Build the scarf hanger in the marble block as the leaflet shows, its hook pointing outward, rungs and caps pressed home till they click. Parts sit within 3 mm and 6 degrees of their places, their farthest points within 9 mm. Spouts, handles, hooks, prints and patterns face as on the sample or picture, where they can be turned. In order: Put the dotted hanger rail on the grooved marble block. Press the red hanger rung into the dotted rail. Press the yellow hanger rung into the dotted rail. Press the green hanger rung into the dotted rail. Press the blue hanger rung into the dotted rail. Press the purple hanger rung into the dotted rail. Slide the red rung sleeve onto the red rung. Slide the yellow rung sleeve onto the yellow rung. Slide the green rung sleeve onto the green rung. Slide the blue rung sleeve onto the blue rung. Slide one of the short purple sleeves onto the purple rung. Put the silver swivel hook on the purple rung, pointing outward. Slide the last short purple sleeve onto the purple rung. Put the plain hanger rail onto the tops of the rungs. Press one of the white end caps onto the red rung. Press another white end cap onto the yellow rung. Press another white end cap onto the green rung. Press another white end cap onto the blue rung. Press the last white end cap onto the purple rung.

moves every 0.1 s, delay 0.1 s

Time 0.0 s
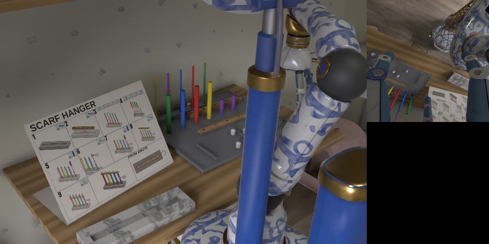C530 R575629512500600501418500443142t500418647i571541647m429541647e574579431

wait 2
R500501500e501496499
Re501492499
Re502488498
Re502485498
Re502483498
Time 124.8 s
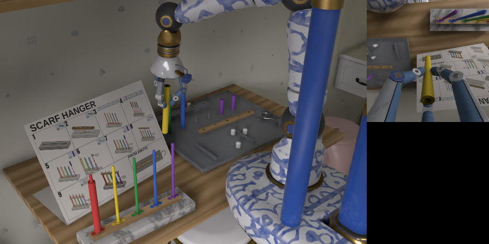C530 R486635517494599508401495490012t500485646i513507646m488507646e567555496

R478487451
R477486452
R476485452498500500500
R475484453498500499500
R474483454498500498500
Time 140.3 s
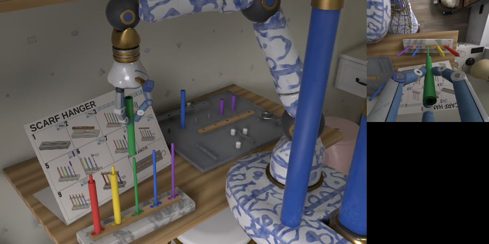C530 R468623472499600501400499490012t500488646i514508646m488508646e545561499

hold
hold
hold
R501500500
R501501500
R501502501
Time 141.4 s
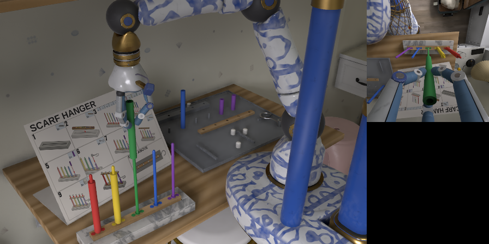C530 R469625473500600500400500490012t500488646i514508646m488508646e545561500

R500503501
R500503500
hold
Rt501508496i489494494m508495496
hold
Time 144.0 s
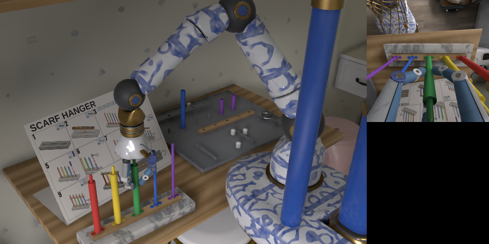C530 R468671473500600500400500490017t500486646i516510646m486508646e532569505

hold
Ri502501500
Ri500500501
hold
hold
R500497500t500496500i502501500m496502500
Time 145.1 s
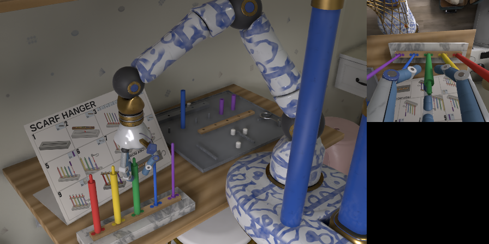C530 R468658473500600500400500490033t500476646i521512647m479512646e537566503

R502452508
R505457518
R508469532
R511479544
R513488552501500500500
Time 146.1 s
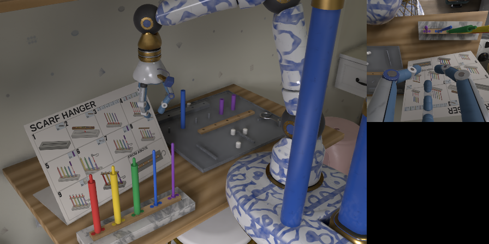C530 R480636514499600501401499490033t500476646i521512647m479512646e559557505

R514505555
R513509554502500501500
R513514553e503503518
R513516553
R513516553
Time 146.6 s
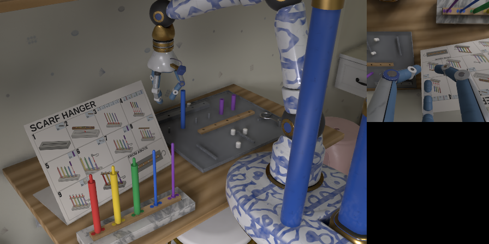C530 R487642543498600502401499490033t500476646i521512647m479512646e561559513

R512516553
R511516553
R511516553
R511515554
R511514554500500500500
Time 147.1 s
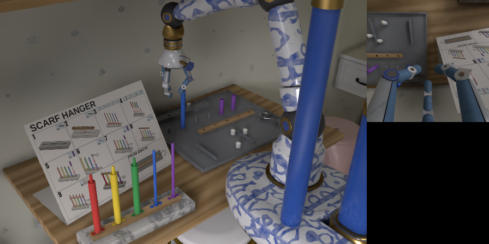C530 R494650571499600502401499490033t500476646i521512647m479512646e559565528

R510515554
R511516553500500499500
R510516551
R510515547
R507512535500501500500
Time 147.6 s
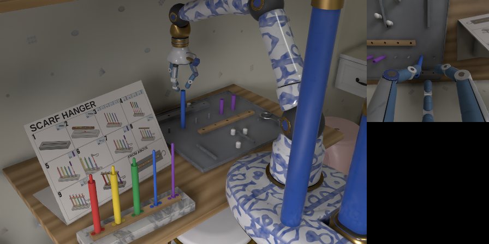C530 R500658598500600500401500490033t500476646i521512647m479512646e557576544

R505508521
R502503509
R501501503
hold
hold
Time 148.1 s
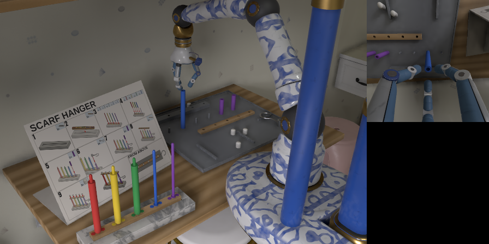C530 R501661604500600500400500490033t500476646i521512647m479512646e556580548

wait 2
R499503500
R499507500t500502500i497499499m501499500
R500515499i497498499m502499500
R500523499t500505498i493496497m506497498
R500529500501500500500t500502500i499499500m502499500
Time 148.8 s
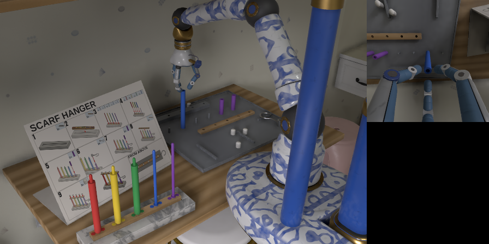C530 R501665604500600500400500490029t500477646i519511646m480512646e556581549

R500531500t500502499i497499499m503498499
R500527500t500499501i502501501m499500501
R500521500t500501500i498499500m502499500
R500513500t500499501i502501501m499501501
R501506500
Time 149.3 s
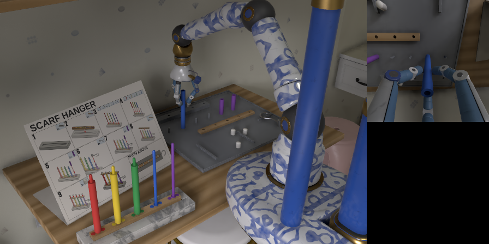C530 R501679604500600501400500490024t500479646i516510646m483510646e554585552

R501502500
hold
Rt500503500i498499500m502499500
Rt500505500i497498500m504498500
Rt500505500i496498500
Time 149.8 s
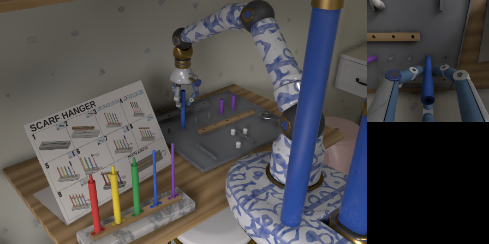C530 R501680604500600501400500490023t500481647i517510646m483510646e554585552

Rt500505500i496498500m504497500
Rt500505500i496498500m504497500
Rt500505500i496498500m504497500
Rt500500499i501500500m502499500
Rt500503498i496497498m504498498
Rt500506496i492495495m508495495
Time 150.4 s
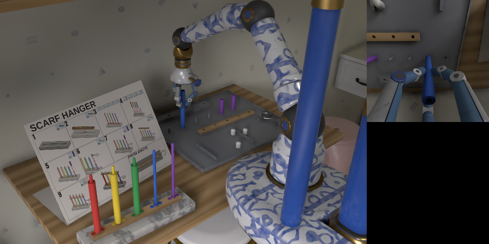C530 R501680604500600501400500490015t500485647i514509647m487508647e554585552

Rt500508497i490494495m509495495
Rt500506497i492496496m506496496
Rt500506498
hold
hold
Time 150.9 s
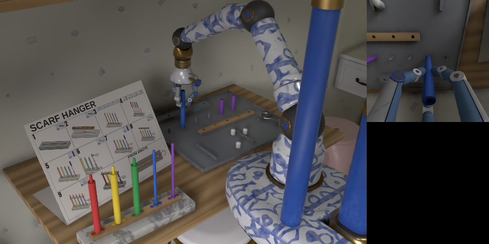C530 R501680604500600501400500490013t500486646i513508646m488507646e554585552

R500495500
R500489499
R500480497
R499473493t500506497i492494496m508496496
R498469483
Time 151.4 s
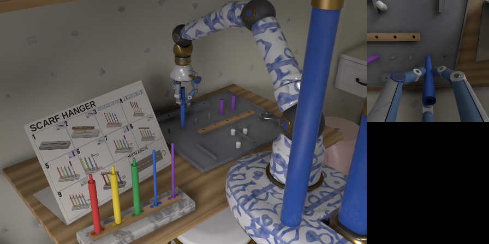C530 R501674604500600501400500490013t500486646i513508646m488507646e555582549

R497468471500500501500
R496470460501500501500i491494495
R496474453t500507497i490494495m509495496
R495477449500500500500t500508496i489493494m509494495
R495479449500500501500
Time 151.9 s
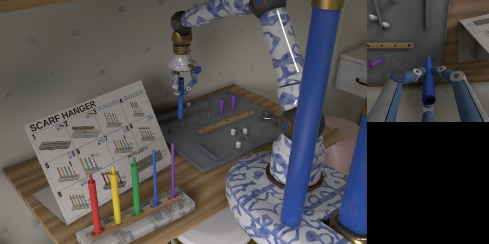C530 R499659585499600503400499490013t500487646i513508646m488507646e559568533

R494480448501500501500m509495495
R494480447
R494480447500500500500
R495480448500499501500
R495481448
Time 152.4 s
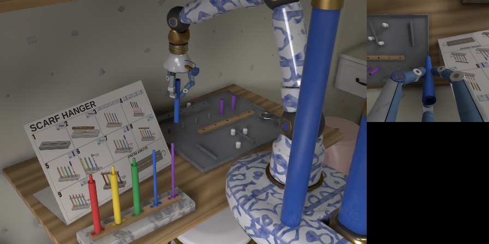C530 R495649558497600505401498490012t500487646i513508646m488507646e564558514

R494481447500500501500
R493481447
R493481448500500500500
R494482448500500500500
R493482447500500501500
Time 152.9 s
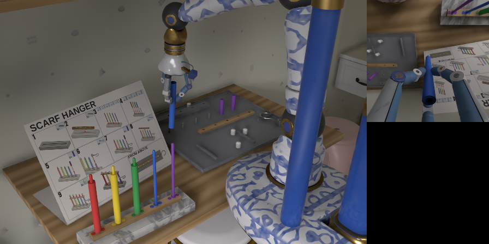C530 R492639530496600507401496490012t500487646i513508646m488507646e568554497

R492482447
R491481448
R490480450498500499500
R488478451497500498500
R486477452497500497500
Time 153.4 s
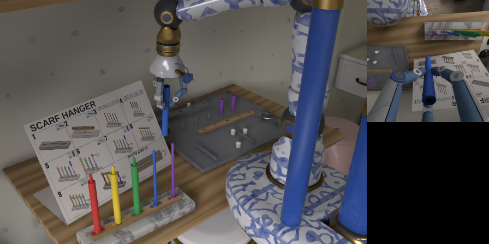C530 R487629503495600507401496490012t500487646i513508646m488507646e569554492

R485479454496500497500
R487487461496500498500
R489496469497500499500e480505515
R493502481498500499500
R497504492
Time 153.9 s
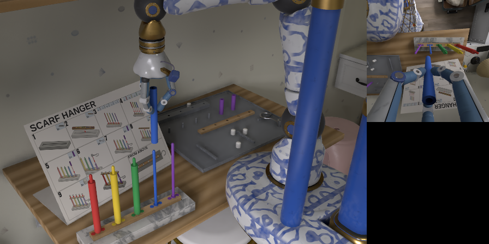C530 R481622482499600502400499490012t500487646i513508646m488507646e560556499

R500504497
hold
hold
hold
hold
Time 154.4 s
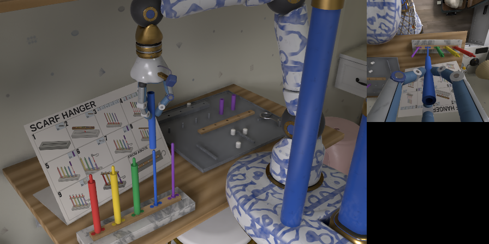C530 R480623481500600501400500490012t500487646i513508646m488507646e559556499

hold
R500501501
R501502501499500500500
R501503501
R501504501499500500500
R500505501499500500500
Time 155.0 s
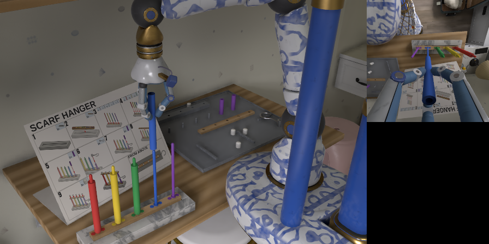C530 R481625481499600500400499490012t500487646i513508646m488507646e560556499

R500505501
R500504501
R500503500
hold
hold
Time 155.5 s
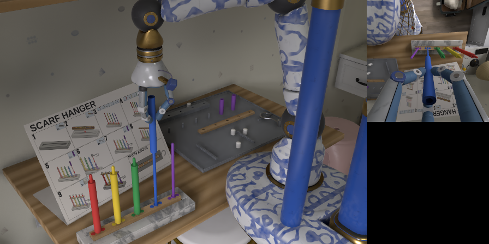C530 R480627481500600499400499490012t500487646i513508646m488507646e560556499

hold
R501506500
R501513500
R500525501
R499534501
R500540500
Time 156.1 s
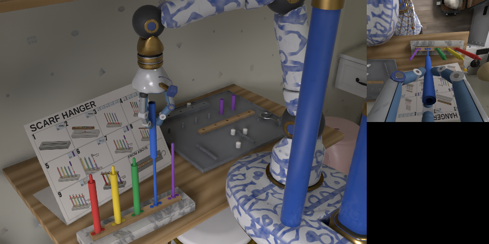C530 R480634482500600499400500490012t500487646i513508646m488507646e558557501

R501542500
R501543500
R500543500
R500542501
R500540500
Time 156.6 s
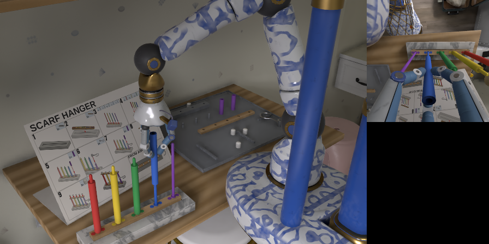C530 R480657482500600499400500490012t500487646i513508646m488507646e549561506

R501533500
R501525500t501507497i488493493m509496496
R500514500
R500506500t501506498i491494495m507497497
R500501500t500502499i497498499m502499499
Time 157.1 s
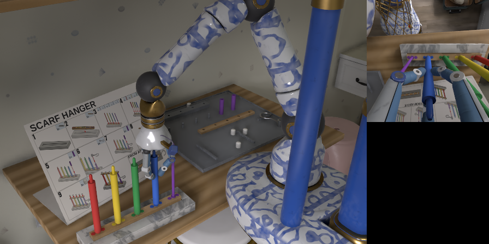C530 R480671482500600499400500490012t500487646i513508646m488507646e543564508

Rt500500499i501500500m499500500
Rt500499500i501501500
Rt500498500i502501500m498501500
Rt500498500i502501500
Rt500495500i504502500m496502500
Ri503501500
Ri502501500
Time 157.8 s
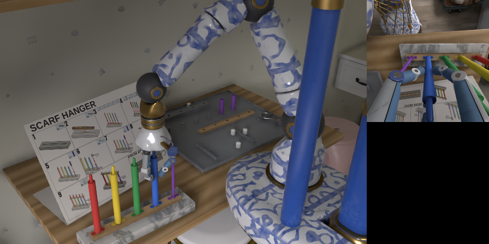C530 R480671482499600499400499490021t500482646i517510646m485509646e543564508

Rt500498500m498501500
hold
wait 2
R500497500t500497500i503502500m497502500
R500493500t500496500
R500481500
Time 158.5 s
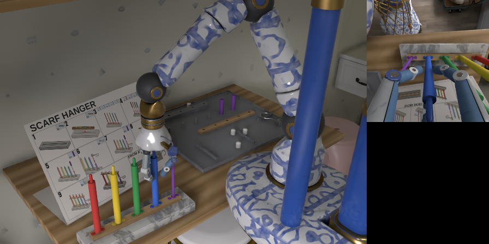C530 R480670482499600499400499490028t500478646i519511647m481511646e544563508

R500469500
R501458501
R501452502
R503452508
R506457516
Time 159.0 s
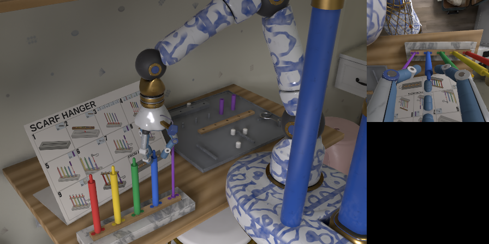C530 R481651482499600499400499490033t500475646i521512647m479512646e555558503

R511468530
R516479542
R519488549
R521492551
R521495552
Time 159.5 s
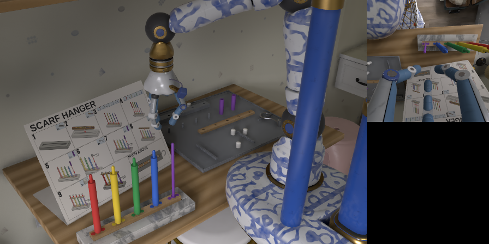C530 R488638501499600499400499490033t500475646i521512647m479512646e568554495

R521496553
R520497553
R520498553
R520501553
R520505553
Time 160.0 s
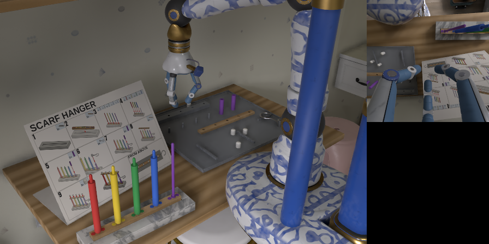C530 R499636529500600499400499490033t500475646i521512647m479512646e571554496

R520510552
R520515550502500500500
R519519549
R519521548
R518523548e500507534
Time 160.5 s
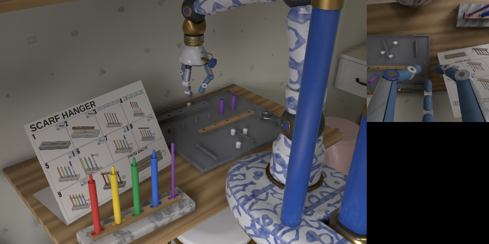C530 R510643556500600500400500490033t500475646i521512647m479512646e569556508

R518524548
R518524548
R518524548
R517524547
R518525548
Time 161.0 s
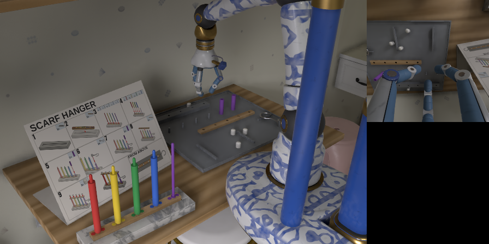C530 R520656581500600500400500490033t500475646i521512647m479512646e570562527

R517525547
R517525548
R517525548
R517525548
R517525548
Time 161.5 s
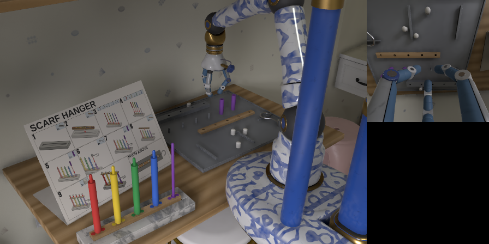C530 R530668606500600499400500490033t500475646i521512647m479512646e571575546

R517525547
R517524546
R515522542
R510517531
R506511520
